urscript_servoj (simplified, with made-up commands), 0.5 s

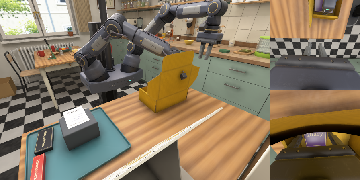R joints -31 67 3 61 -22 65 49, 531 100 29, 0 -1 -100, -8 -100 1, 94. L joints 5 40 9 50 -22 92 -93, 590 282 226, -1 -8 -100, -100 8 0, 24. Torso joints 513. Base. Camera 947 -424 419, -72 50 -49, 58 81 -2
right: servoj([-0.5475, 1.1614, 0.0474, 1.0702, -0.3783, 1.1351, 0.8495])
right: rq_move(36)
left: servoj([0.0849, 0.6957, 0.1636, 0.8646, -0.3796, 1.6007, -1.6196])
left: rq_move(199)
set_torso([0.513])
set_base([0.000, 0.000, 0.0000])

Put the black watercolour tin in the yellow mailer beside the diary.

right: servoj([-0.5519, 0.9667, 0.0678, 1.1012, -0.3573, 1.2944, 0.8294])
left: servoj([0.0840, 0.6959, 0.1635, 0.8650, -0.3799, 1.6004, -1.6187])
set_base([0.000, 0.000, 0.0002])
